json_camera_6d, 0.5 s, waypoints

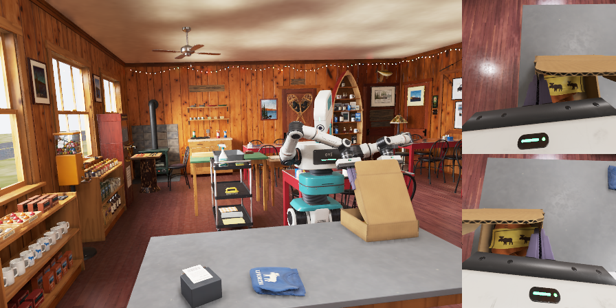R 677 182 1650, 9 91 -40, -99 10 0, 3. L 924 168 1679, 11 91 -39, -97 1 -25, 3. Base. Camera 672, -4 -99 -13
{"right": {"position": [0.677, 0.182, 1.650], "rotation": [-0.038, -0.396, -0.917, -0.995, 0.102, -0.002], "gripper": 0.003}, "left": {"position": [0.924, 0.168, 1.679], "rotation": [0.227, -0.407, -0.885, -0.968, 0.008, -0.251], "gripper": 0.003}, "base": [0.000, 0.000, 0.000]}

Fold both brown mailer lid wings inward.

{"right": {"position": [0.674, 0.187, 1.615], "rotation": [-0.057, -0.396, -0.916, -0.995, 0.100, 0.019], "gripper": 0.004}, "left": {"position": [0.920, 0.173, 1.640], "rotation": [0.206, -0.406, -0.890, -0.974, 0.005, -0.227], "gripper": 0.004}, "base": [-0.032, 0.000, 0.022]}
